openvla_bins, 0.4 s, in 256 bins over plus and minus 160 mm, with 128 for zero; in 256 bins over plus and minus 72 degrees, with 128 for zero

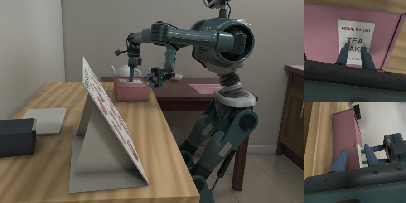R -29 -105 1556, -58 30 -75, -2 -93 -36, 44. L -112 -121 1539, -12 96 27, -6 -28 96, 31. Base. Camera 405, 3 -96 -28

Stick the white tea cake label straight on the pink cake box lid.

128 128 128 128 128 128 101 158 126 136 128 128 128 70 128 128 128
